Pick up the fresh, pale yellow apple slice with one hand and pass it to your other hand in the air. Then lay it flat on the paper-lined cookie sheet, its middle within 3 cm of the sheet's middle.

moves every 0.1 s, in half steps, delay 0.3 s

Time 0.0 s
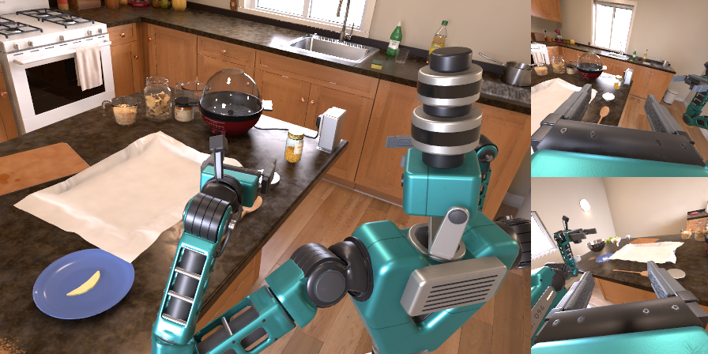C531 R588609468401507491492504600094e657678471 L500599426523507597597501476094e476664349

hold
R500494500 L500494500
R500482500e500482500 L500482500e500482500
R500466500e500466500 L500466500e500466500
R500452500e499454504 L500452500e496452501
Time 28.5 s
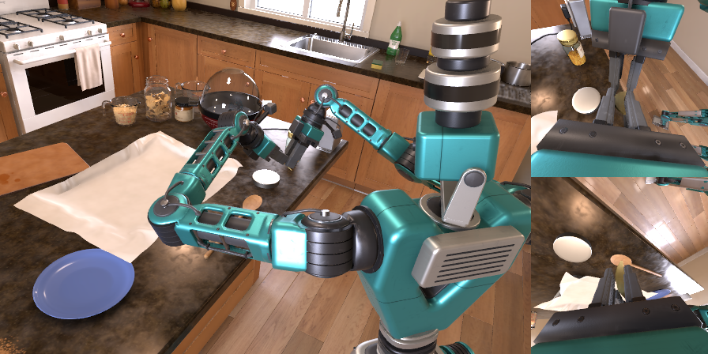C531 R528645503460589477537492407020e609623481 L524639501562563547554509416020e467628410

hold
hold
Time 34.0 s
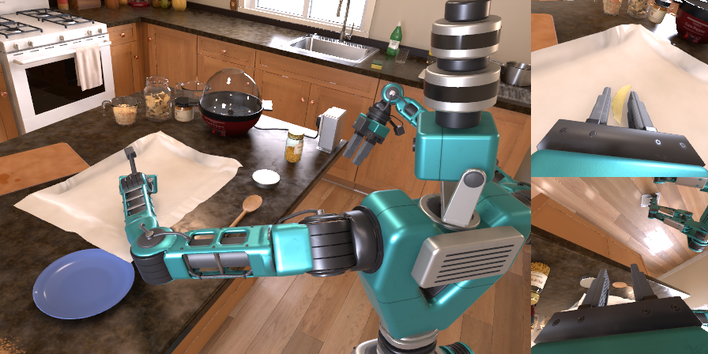C531 R576642512461589477537492407040e653625488 L423671504482550585598500521037e463634391

hold
L499494498
L499488498
L502476495498500501500
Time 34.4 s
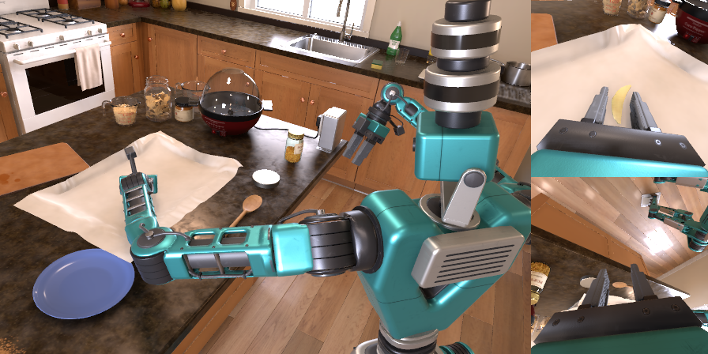C531 R576642512461589477537492407040e653625488 L423671504482550585598500521040e463634391

L503462490496500499500
L504448482489500498500
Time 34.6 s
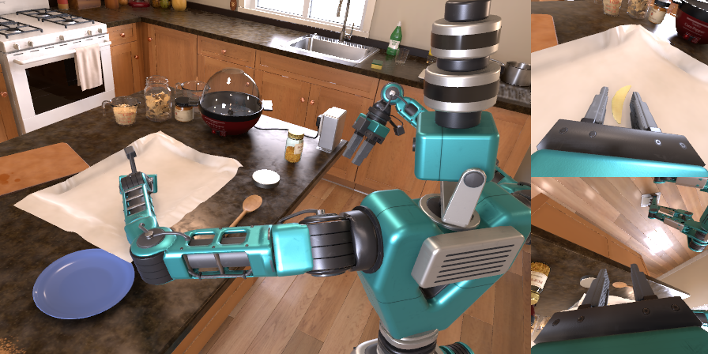C531 R576642512461589477537492407040e653625488 L423670504482550585598500521040e463634390

L507446470479500495500
L508448463472500493500
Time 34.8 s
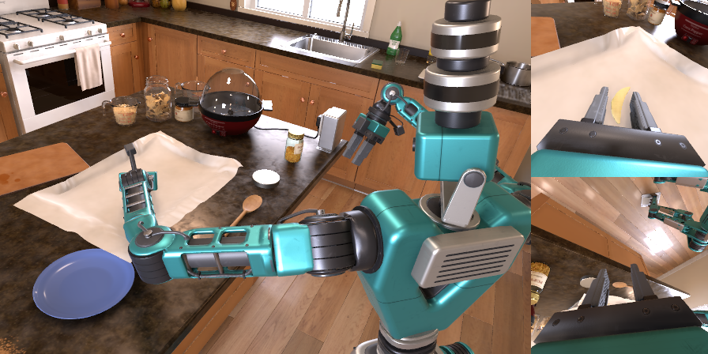C531 R576642512461589477537492407040e653625488 L424667503482551584598500521040e462632390

L508452461470500493500
L507458466473500495500
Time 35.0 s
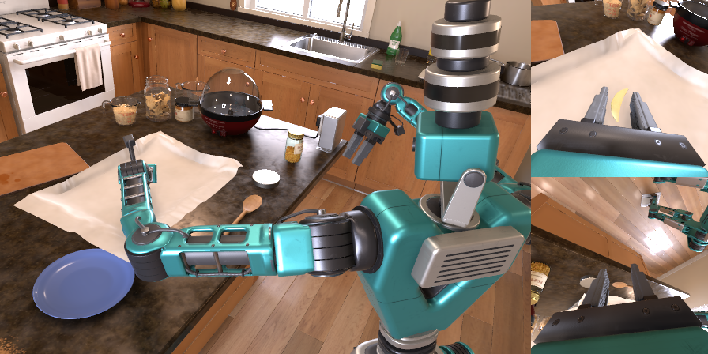C531 R576642512461589477537492407040e653625488 L424661501482555581598500521040e462629388

L507466472477502495500
L505474479483502495500
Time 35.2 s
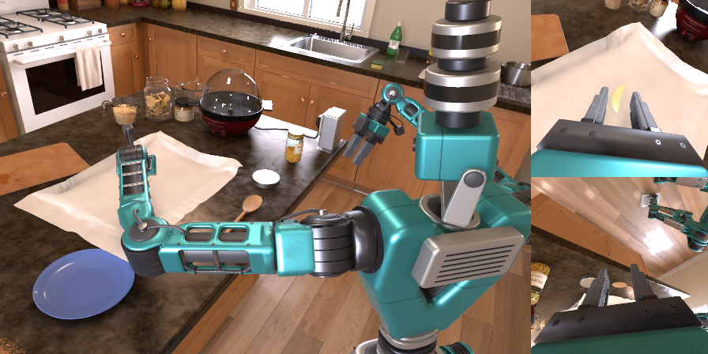C531 R576642512461589477537492407040e653625488 L425655496484564575598500521040e461625387

L502484487490500497500
L502492493494500500500
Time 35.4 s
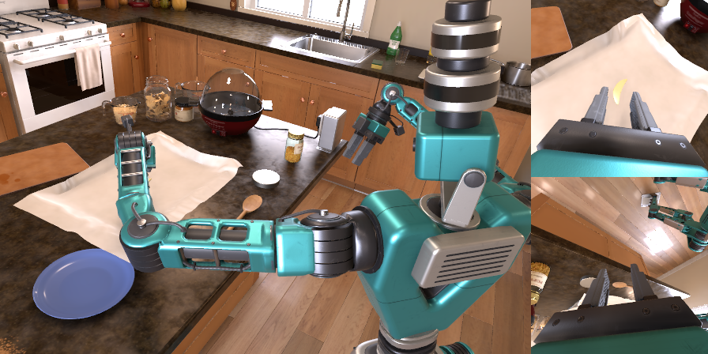C531 R576642512461589477537492407040e653625488 L426651493485572568598500521040e460623387

hold
hold
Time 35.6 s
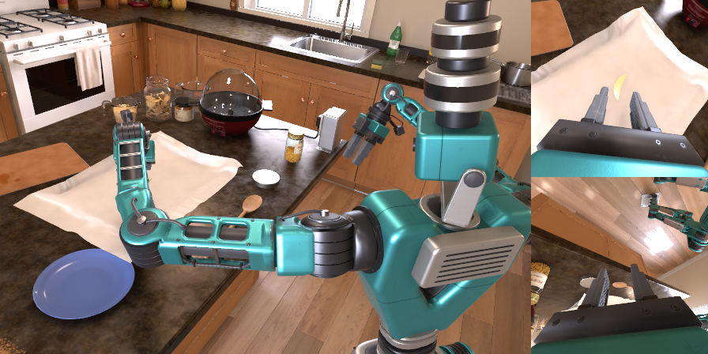C531 R576642512461589477537492407040e653625488 L426648490487575564598500521040e460621388

hold
hold
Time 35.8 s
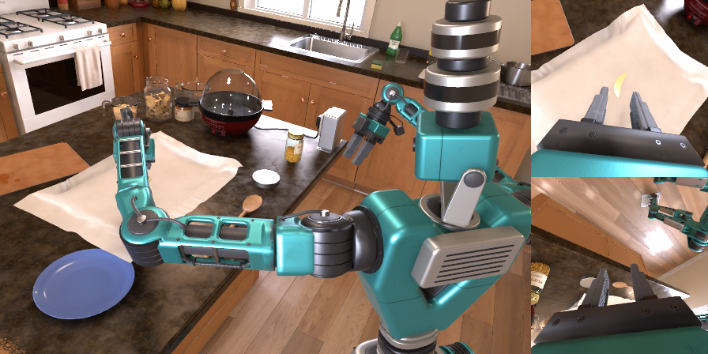C531 R576642512461589477537492407040e653625488 L426647490486577563598500521040e460621388

hold
hold
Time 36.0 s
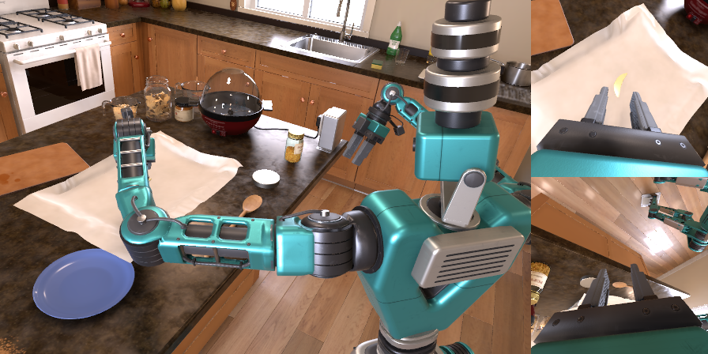C531 R576642512461589477537492407040e653625488 L426648490486577563598501521040e460621388

hold
hold
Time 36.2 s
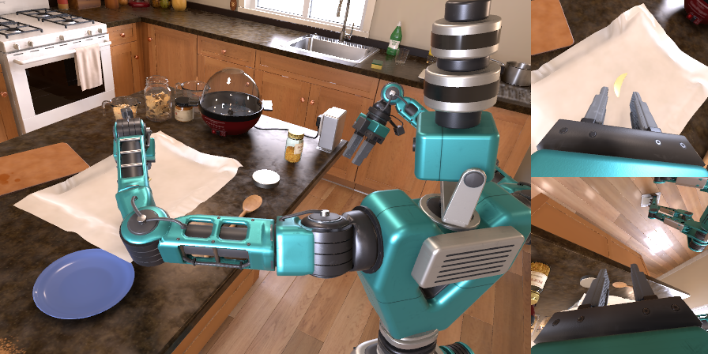C531 R576642512461589477537492407040e653625488 L426648490486577563598500521040e460621388

hold
hold
